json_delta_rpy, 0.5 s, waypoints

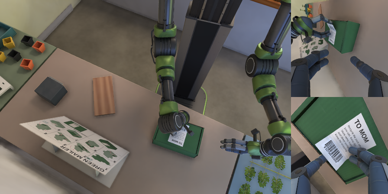R 473 -7 957, -5 5 -100, 85 -53 -7, 46, tips 0 -34 145, 12 29 146, -12 29 146. L 524 215 1029, 5 -81 -58, -4 58 -82, 50, tips 0 34 145, 12 -33 147, -12 -33 146. Base. Camera 820 -75 1936, -42 -13 -90, -30 95 1

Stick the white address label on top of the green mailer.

{"right": {"position": {"x": -9.3, "y": 4.4, "z": -7.0}, "rotation": {"roll": 0.9, "pitch": 1.3, "yaw": 0.0}, "grip": 0.61, "thumb": {"thumb_x": 0.0, "thumb_y": -13.9, "thumb_z": 0.1}, "index": {"index_x": 0.0, "index_y": 19.5, "index_z": 0.4}, "middle": {"middle_x": 0.0, "middle_y": 18.5, "middle_z": 0.3}}, "left": {"position": {"x": 0.5, "y": 0.0, "z": -0.1}, "grip": 0.40, "thumb": {"thumb_x": 0.0, "thumb_y": 0.3, "thumb_z": 0.0}, "index": {"index_x": 0.0, "index_y": 0.7, "index_z": 0.2}, "middle": {"middle_x": 0.0, "middle_y": 0.0, "middle_z": -0.2}}, "base": {"forward": 0.0, "left": 0.1, "turn_left": 0.0}}
